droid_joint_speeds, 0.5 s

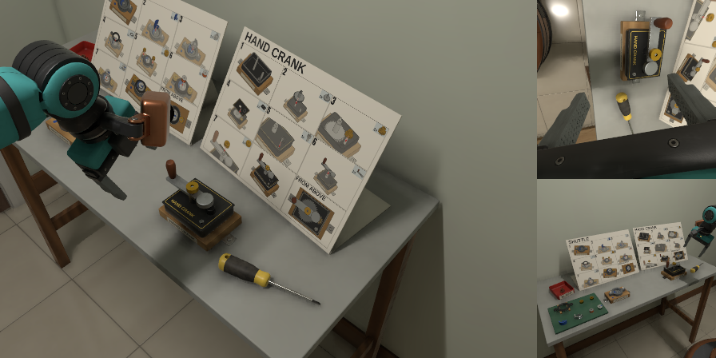R joints -22 -26 116 0 69 77, 440 151 1024, 32 12 -94, 77 55 33, 90. Base. Camera 346 -488 1602, 34 62 -71, 88 -48 0

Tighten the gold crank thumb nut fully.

done
